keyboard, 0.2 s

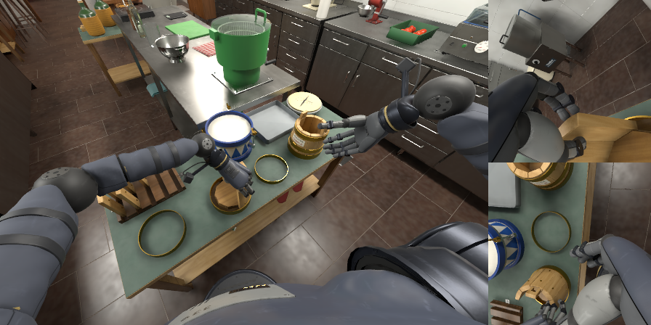R 222 352 357, -87 45 19, 48 83 27, 96, tips 15 -12 123, 21 106 124, 4 106 125, -13 107 122, -28 104 102. L -7 584 318, 24 96 16, -75 8 66, 28, tips 15 -25 124, 24 -68 125, 7 -68 125, -10 -40 66, -22 -40 57. Base. Head -14 53. Camera 1528, 0 80 60, 100 0 0

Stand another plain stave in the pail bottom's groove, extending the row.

L> r13 little 0 0 1
